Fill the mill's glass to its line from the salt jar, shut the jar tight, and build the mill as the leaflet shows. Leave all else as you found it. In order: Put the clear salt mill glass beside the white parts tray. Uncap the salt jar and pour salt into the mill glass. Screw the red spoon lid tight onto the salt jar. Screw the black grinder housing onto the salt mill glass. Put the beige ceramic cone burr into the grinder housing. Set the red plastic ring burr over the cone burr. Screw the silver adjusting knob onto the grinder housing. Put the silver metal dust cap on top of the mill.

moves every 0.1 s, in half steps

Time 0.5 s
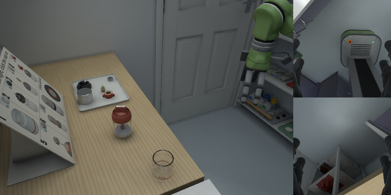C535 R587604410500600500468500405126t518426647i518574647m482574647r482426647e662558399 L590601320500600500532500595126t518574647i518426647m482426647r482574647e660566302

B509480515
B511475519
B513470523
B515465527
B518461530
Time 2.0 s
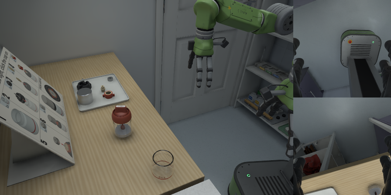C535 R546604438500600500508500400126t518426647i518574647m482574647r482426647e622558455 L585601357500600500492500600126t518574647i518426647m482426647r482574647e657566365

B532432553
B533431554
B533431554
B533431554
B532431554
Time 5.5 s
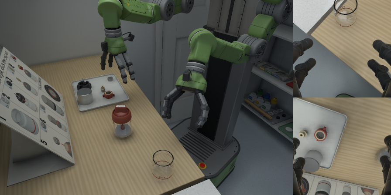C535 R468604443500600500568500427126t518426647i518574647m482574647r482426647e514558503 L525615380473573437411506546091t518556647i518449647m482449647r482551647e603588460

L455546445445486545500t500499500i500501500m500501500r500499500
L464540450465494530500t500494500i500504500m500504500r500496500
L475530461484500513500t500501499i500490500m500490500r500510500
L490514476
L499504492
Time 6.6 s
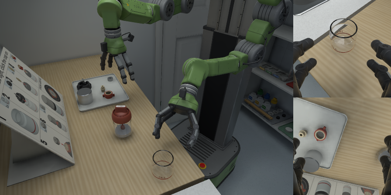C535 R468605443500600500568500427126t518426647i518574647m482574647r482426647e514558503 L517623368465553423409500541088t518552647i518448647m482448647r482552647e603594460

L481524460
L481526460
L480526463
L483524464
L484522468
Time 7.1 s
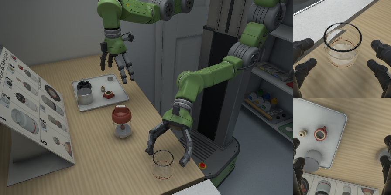C535 R468605443500600500568500427126t518426647i518574647m482574647r482426647e514558503 L512630357465553423409500541088t518552647i518448647m482448647r482552647e595594454

L487518473500498500500
L494510485
hold
hold
hold
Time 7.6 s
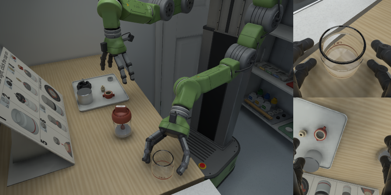C535 R468605443500600500568500427126t518426647i518574647m482574647r482426647e514558503 L510633353466553422409500540088t518552647i518448647m482448647r482552647e591594451

hold
hold
L501498502
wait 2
L501498502498502501500t500491500i500505500m500505500r500495500
L500500500t500486500i500511500m500511500r500490500
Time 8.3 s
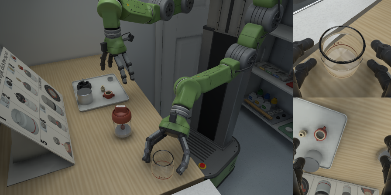C535 R468605443500600500568500427126t518426647i518574647m482574647r482426647e514558503 L510633354465553422409500541085t518550647i518449647m482449647r482551647e592594451

Lt500487500i500511500m500511500r500489500
Lt500494500i500512500m500512500r500489500
Lt500498500i500512500m500512500r500488500
Lt500496500i500505500m500505500r500494500
Lt500499500i500499500m500499500r500500499
Lt500489498i500517497m500517497r500482497
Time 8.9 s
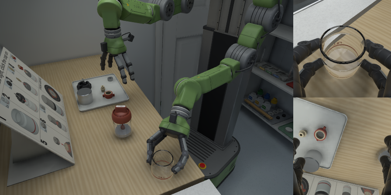C535 R468605443500600500568500427126t518426647i518574647m482574647r482426647e514558503 L510633353465553422409500541060t518538647i518462647m482462647r482539647e592594451

Lt500477494i500535489m500535489r500465490
L502494504t500468490i500547481m500547481r500454482
L506476519502502499500t500469490i500545481
L509458542502508499500i500544482m500544482
L511458571503522497500
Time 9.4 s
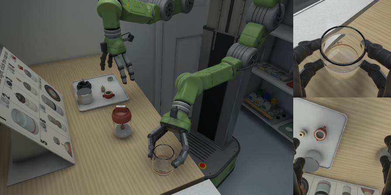C535 R468605443500600500568500427126t518426647i518574647m482574647r482426647e514558503 L511629357463554424410500543055t519536646i518465646m482465646r482536646e594594453

L509470598507536495500
L505482611508546492500
L503490610508550492500
L497494601508554494500
L490496595507556497500
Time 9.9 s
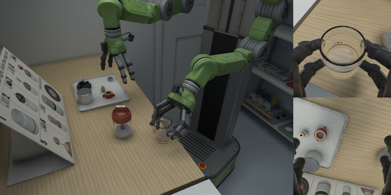C535 R468605443500600500568500427126t518426647i518574647m482574647r482426647e514558503 L511625385441561447434501575055t519536646i518465646m482465646r482536646e609592465

L480498591504556500500
L472498588503556501500
L462496585502556504500
L452498583500556506500
L440498584501556508500
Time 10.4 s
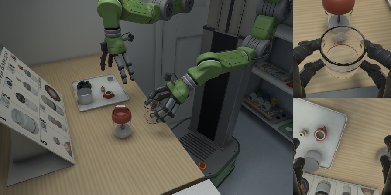C535 R468605443500600500568500427126t518426647i518574647m482574647r482426647e514558503 L502625408423561482477500597055t519536646i518465646m482465646r482536646e612592467

L434498584500556511500
L433506587501550513500
L438514585501544513500
L458526561499530509500
L480536535500514504500
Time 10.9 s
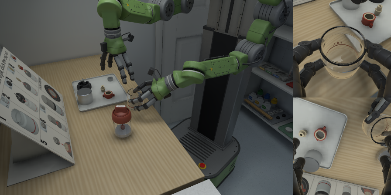C535 R468605443500600500568500427126t518426647i518574647m482574647r482426647e514558503 L486628429417554514517500599055t519536646i518465646m482465646r482536646e604594461

L495532515501506502500
L500518504
L503508501
hold
hold
hold
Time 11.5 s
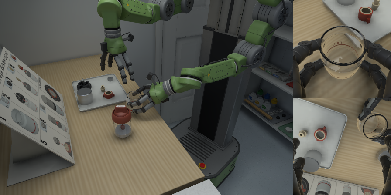C535 R468605443500600500568500427126t518426647i518574647m482574647r482426647e514558503 L485633431417553517520500598055t519536646i518465646m482464646r482536646e603594461

Rt500503500i500498500m500498500r500502500 Lt500477494i500535489m500535489r500465489
Rt500508500i500492500m500492500r500508500 Lt500492499i500512498m500513498r500487498
Rt500512500i500488500m500488500r500512500 Lt500501500i500499500m500499500r500501500
Rt500510500i500489500m500489500r500511500 Lt500501500i500499500m500499500r500501500
Rt500508500i500489500m500489500r500511500 Lt500502500i500499500m500499500r500501500
Rt500505500i500489500m500489500r500511500 Lt500502500i500499500m500499500r500502500
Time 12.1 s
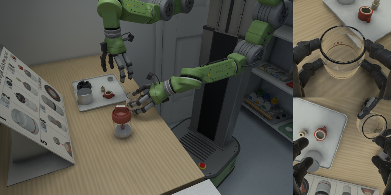C535 R468605443500600500568500427100t518441647i518557647m482557647r482443647e514558503 L485633431417553517520500598061t519539646i518462647m482462647r482539646e603594461

Rt500505500i500496500m500496500r500504500 Lt500505500i500495500m500495500r500505500
Rt500506500i500496500m500496500r500504500 Lt500510500i500488500m500488500r500511500
Rt500499500i500496500m500496500r500504500 Lt500514500i500485500m500485500r500514500
Rt500509501i500479499m500479499r500521499
Rt500501500i500499500m500499500r500501500
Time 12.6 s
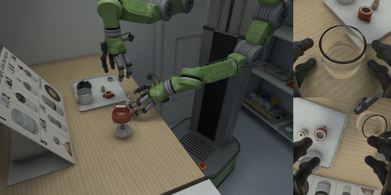C535 R468605443500600500568500427078t518449648i518542647m482542647r482458647e514558503 L486633431417553517520500598090t519553646i518447647m482447647r482553647e604594461

Rt500506500i500495500m500495500r500505500 Lm500498500r500502500
Rt500499499i500509500m500509500r500491500
hold
hold
hold
hold
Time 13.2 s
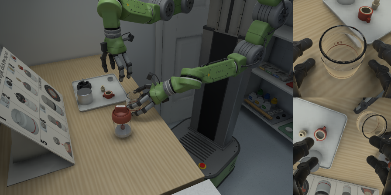C535 R468605443500600500568500427085t518449647i518550647m482550647r482450647e514558503 L486633431417553517520500598092t519554646i518446647m482446647r482554647e604594461

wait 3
L504496500
L519488499
R502496499 L533478495
R506480484494502502500 L545470490
R511460465486504504500 L552466480502500504500
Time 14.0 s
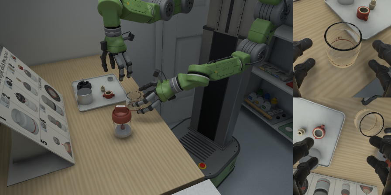C535 R468602440499600497567499426085t518449647i518550647m482550647r482450647e514558502 L493629429417553517520500598092t519554646i518446647m482446647r482554647e607594463

R515440444476506506500 L553472450504500514500
R517428432470508506500 L547480415506502526500
R518422425466510506500 L531492389508504536500
R517426428467510505500 L516500378508504540500
R513442444476508504500 L503506379507502538500
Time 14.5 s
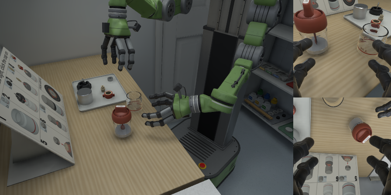C535 R472584421493596472562482423085t518449647i518550647m482550647r482450647e514557498 L501625404406527522522499597092t519554646i518446647m482446647r482554647e602595458

R510458461484504503500 L495508389505502533500
R507476482 L480512428502500521500
R503490497496500500500 L470512469502500510500
L477508497501498502500
R500498506
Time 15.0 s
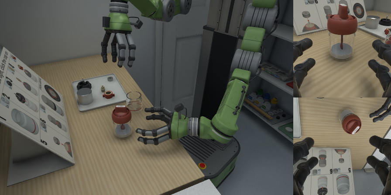C535 R473580417492594467561478424085t518449647i518550647m482550647r482450647e514557496 L496628391404513523523500597092t519554646i518446647m482446647r482554647e593594440

hold
hold
L484510504
L466518508
L453520511
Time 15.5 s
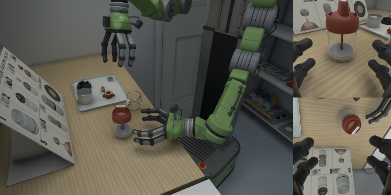C535 R473580417492594467561478424085t518449647i518550647m482550647r482450647e514557496 L492630392404514523523500597092t519554646i518446647m482446647r482554647e591594440

L447518514
L448512515
L454506515
L462502512
L467502510
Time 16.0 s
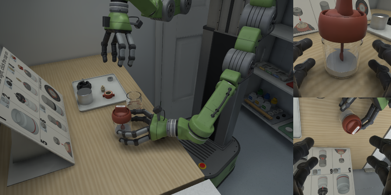C535 R473580417492594467561478424085t518449647i518550647m482550647r482450647e514557496 L479633395404514523523500597092t519554646i518446647m482446647r482554647e584592436

L481502506
hold
hold
hold
L500496504t500495500i500503500m500503500r500497500
Lt500490500i500508500m500508500r500491500
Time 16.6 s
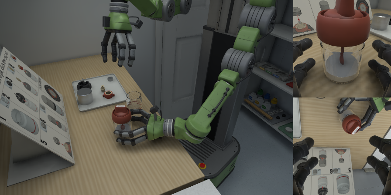C535 R473579417492594467561478424085t518449647i518550647m482550647r482450647e514557496 L477633395404514522523500597091t519553646i518446647m482446647r482554647e583592435

Lt500487500i500512500m500512500r500488500
Lt500492500i500512500m500512500r500488500
Lt500496500i500512500m500512500r500488500
Lt500497500i500512500m500512500r500488500
Lt500496500i500510500m500501500r500494500
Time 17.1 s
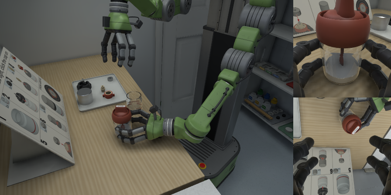C535 R473580417492594467561478424085t518449647i518550647m482550647r482450647e514557496 L477633395404514522523500597063t519541646i518462647m482461647r482539647e583592435

Lt500491500i500499500m500498500r500501500
Lt500495500i500508499m500509499r500491499
L499492503t500484497i500528493m500529493r500473494
L496468506494500500500t500473492i500545483m500545484r500458485
L495438513486500504500t500469490i500547481m500547481r500454482
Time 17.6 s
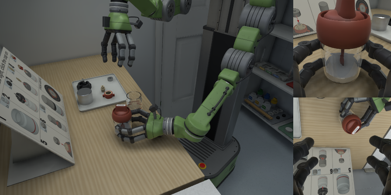C535 R473580417492594467561478424085t518449647i518550647m482550647r482450647e514557496 L477631396404514522523501597057t519537647i518464646m482463646r482538647e583592437

L487420531469500509500i500545482m500545482
L481416547455500512500
L479428548459500511500
L483446537471502508500
L490472522t500468490i500547481m500547481r500453481
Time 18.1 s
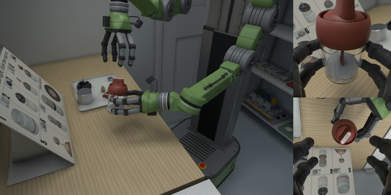C535 R473579418492594467561478424085t518449647i518550647m482550647r482450647e514557496 L472613405403514518522532592056t519536646i518464646m482464646r482537646e589594447

L497490508496500502500
hold
hold
hold
hold
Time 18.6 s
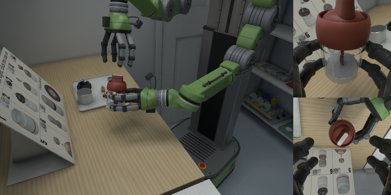C535 R473580417492594467561478424085t518449647i518550647m482550647r482450647e514557496 L472612406403513518521534592056t519536646i518464646m482464646r482537646e589594447

hold
R500518496
R502536488501500502500
R502550484
R502554484502502504500e505518496
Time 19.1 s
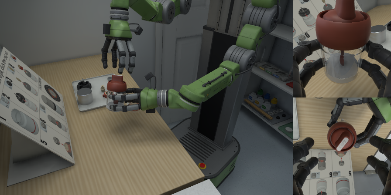C535 R473586415492594467561479423085t518449647i518550647m482550647r482450647e515560495 L472612406403513518521534592056t519536646i518464646m482464646r482537646e589594447

R500552485e504506498 Le497506499
R499546487e500516496 Le499506498
R498540490
R496528491
R498516496
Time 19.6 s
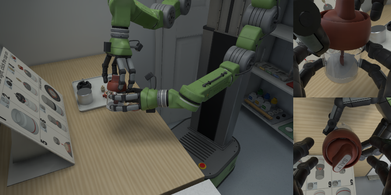C535 R472598411490594468560480423085t518449647i518550647m482550647r482450647e515564495 L472612406403513518521534592056t519536646i518464646m482464646r482537646e589595447

hold
hold
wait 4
R502498504
hold
hold
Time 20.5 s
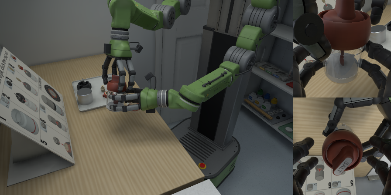C535 R472599411490594468560480423085t518449647i518550647m482550647r482450647e515565495 L472612406403513518521534592056t519536646i518464646m482464646r482537646e589595447

hold
Rt500508500i500495500m500495500r500505500
R501500502t500514500i500490500m500490500r500510500
Ri500489500m500489500r500511500
Ri500489500m500489500r500511500
Rt500506500i500488500m500488500r500512500
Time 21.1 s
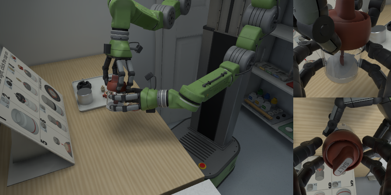C535 R472599411490594468560480423059t518463647i518538647m482538647r482462647e515565495 L472612406403513518521534592056t519536646i518464646m482464646r482537646e589595447

Rt500510500i500489500m500489500r500511500
Rt500507499i500490498m500490498r500510498
Rt500516495i500475492m500474492r500525492
Rt500527490i500460484m500459484r500540484
R501498502501492502500t500529489i500458482m500457482r500543482
R501496502504460514500
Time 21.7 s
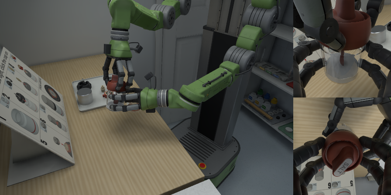C535 R472599411490594468562481424049t519468646i518533646m482534646r482467646e515565495 L472612406402513518521534592056t519536646i518464646m482464646r482537646e589595447

R502496504507424527500
R502498504510402535500
R502496504512398534500
R503496501510398535500
R503496501510398535500
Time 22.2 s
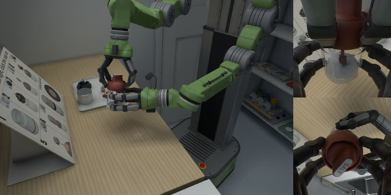C535 R472599411490594468599508493048t519469646i518533646m482534646r482467646e515563495 L472611406402513517521534592056t519537646i518465646m482464646r482537646e589595447

R503496503510398535500
R503496503510398535500e500482500
R503496503510400535500 Le496498495
R503496503510400535500
R503498503510400533500e500486500
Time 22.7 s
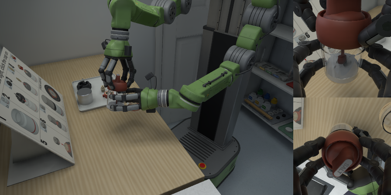C535 R472599411490594468559531574048t519469646i518533646m482534646r482467646e516560496 L472612406402513518521534592056t519537646i518465646m482464646r482537646e589595447

R501494502510400533500 Le496498495
R502496504510400533500
R504498505510400535500e501488502
R503494503510400535500 Le497498497
R503496503510400533500
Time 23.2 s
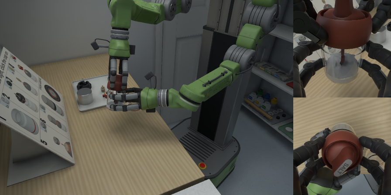C535 R472598411489594468468527591048t519469646i518533646m482534646r482467646e516556497 L472611406402513518521534591056t519537646i518465646m482464646r482537646e589594447

R504498505511400532500e499484503 Le497506497
R502494504509406531500e498492501
R502494506506440519500
R502492506503478507500
R502490504
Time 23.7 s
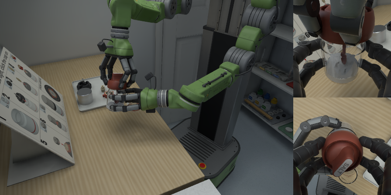C535 R472598412490594468416509554048t519469646i518533646m482534646r482467646e517555497 L472612406403513518521534592056t519537646i518465646m482464646r482537646e589595447

R503496503500500500500
hold
R501498502
hold
hold
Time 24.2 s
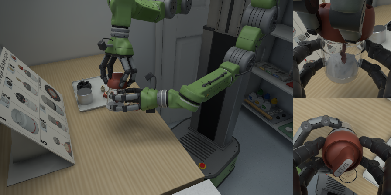C535 R473597412490594468416509554048t519469646i518533646m482534646r482467646e517554497 L472612406403513518521534592056t519537646i518465646m482464646r482537646e589595447

hold
R504478509e498504501 Le497498499
R508454518e499504503 Le497496499
R508434525e499498503 Le497494499
R509426527e496492500
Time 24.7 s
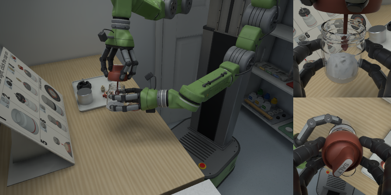C535 R473589414490594468416509554048t519469646i518533646m482534646r482467646e517555498 L472612406403513518521534592056t519537646i518465646m482464646r482537646e589595447

R507434523e494492496 Le497500499
R502452521e491496495 Le497498499
R475474523t499527491i501459483m501458482r501542483e483500496 Le497494499
R445494530501502497500i501459483m501458482r501542483 L503498503496500502500
R416516533507518491500i501459483m501458482r501542483 L513496510481500506500
